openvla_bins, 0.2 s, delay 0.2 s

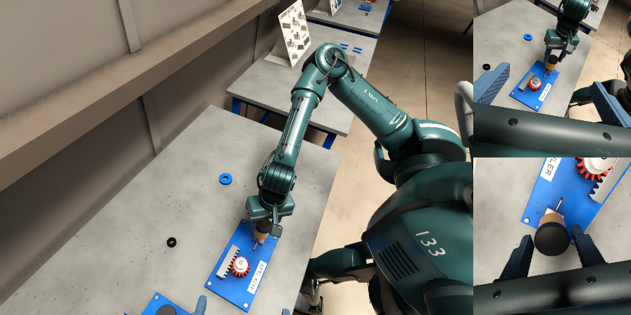R 75 187 688, -8 68 73, -97 11 -20, 53. L 9 224 354, 14 -35 93, 99 10 -11, 110. Base. Camera 736, 7 -67 -74

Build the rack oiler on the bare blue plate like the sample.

128 119 118 126 103 119 123 128 128 128 128 128 128 255 128 128 128
